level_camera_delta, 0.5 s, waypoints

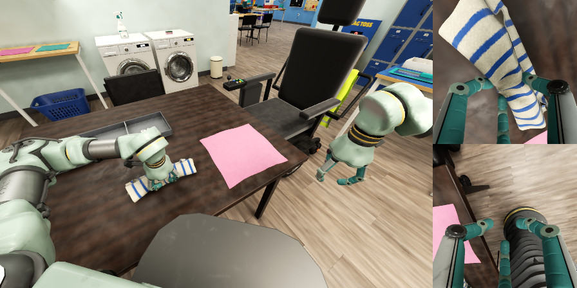R 350 404 279, 0 100 0, -21 0 -98, 46, tips 0 -31 146, 27 15 147, -27 15 147. L -203 510 337, -13 97 21, -50 -24 83, 46, tips 0 40 147, 21 -18 144, -20 -17 144. Base. Camera 535, 0 70 72, 100 0 0

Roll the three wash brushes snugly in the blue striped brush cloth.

R500500500t500500500i500500500m500500500 L497486506527500517481t500485497i497508499m503507499 B500500500
